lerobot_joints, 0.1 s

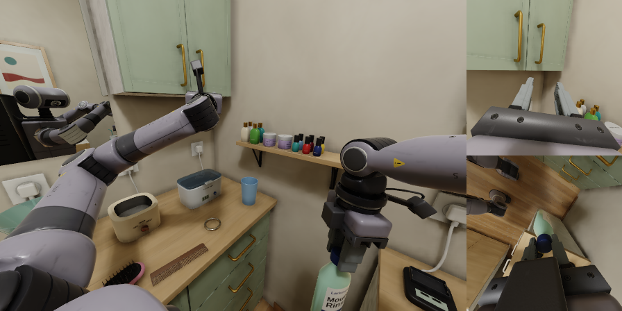R joints 126 -12 -123 64 -39 76 109, 445 65 186, 0 0 -100, 77 63 0, 30. L joints 112 73 -80 115 6 -90 -120, 470 507 500, 63 74 23, 77 -63 -8, 43. Torso joints 327. Head 43 18. Camera 127 64 475, 70 65 -31, 68 -73 0
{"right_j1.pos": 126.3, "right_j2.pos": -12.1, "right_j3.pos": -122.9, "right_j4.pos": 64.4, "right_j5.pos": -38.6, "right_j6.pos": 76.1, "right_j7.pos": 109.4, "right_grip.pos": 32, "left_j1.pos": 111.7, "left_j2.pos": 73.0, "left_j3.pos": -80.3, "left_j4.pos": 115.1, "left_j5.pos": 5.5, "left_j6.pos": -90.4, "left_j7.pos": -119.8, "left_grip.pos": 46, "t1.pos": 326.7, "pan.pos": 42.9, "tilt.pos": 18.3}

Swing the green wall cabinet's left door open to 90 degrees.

{"right_j1.pos": 126.4, "right_j2.pos": -12.1, "right_j3.pos": -122.9, "right_j4.pos": 64.3, "right_j5.pos": -38.6, "right_j6.pos": 76.2, "right_j7.pos": 109.4, "right_grip.pos": 10, "left_j1.pos": 116.2, "left_j2.pos": 66.1, "left_j3.pos": -80.4, "left_j4.pos": 102.5, "left_j5.pos": 0.4, "left_j6.pos": -95.3, "left_j7.pos": -125.2, "left_grip.pos": 46, "t1.pos": 326.8, "pan.pos": 43.0, "tilt.pos": 18.3}
